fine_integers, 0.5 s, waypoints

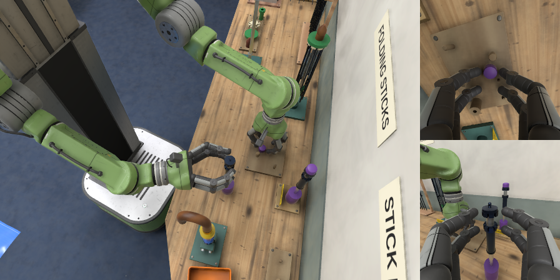R 513 -41 177, 79 61 -4, 61 -80 0, 38, tips 18 -27 147, 18 27 147, -18 28 146, -18 -27 147. L 557 150 25, 0 0 -100, -100 4 0, 28, tips 18 22 147, 18 -22 146, -18 -22 146, -18 23 147. Base. Camera 633 -322 832, -26 43 -87, 88 48 -2
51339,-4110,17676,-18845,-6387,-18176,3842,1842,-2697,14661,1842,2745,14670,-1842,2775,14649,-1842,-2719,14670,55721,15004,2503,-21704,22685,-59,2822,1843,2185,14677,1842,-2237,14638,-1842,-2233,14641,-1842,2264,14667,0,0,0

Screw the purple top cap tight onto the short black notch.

51276,-4205,17752,-18849,-6383,-18172,807,1842,-1138,14373,1842,733,14204,-1842,835,14237,-1842,-734,14252,55732,14989,2428,-21618,22769,-62,597,1843,1515,14674,1842,-1644,14562,-1842,-1593,14537,-1842,1566,14565,-1,3,0
